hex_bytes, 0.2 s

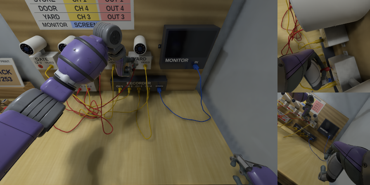R 299 433 108, -5 82 57, -7 -57 82, 12, tips 17 28 107, 17 67 108, 6 43 74, -10 40 66. L -16 299 488, 75 52 41, 57 -82 0, 0, tips 18 -35 106, 19 -56 108, 6 -45 63, -10 -43 56. Base. Head 0 43. Camera 515, 0 68 74, 100 0 0

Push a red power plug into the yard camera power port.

800800800800800800DEC80080080080080080080080080080080080081A804806800800800FFF8047F27F8800800800800800800800800800800800800800800
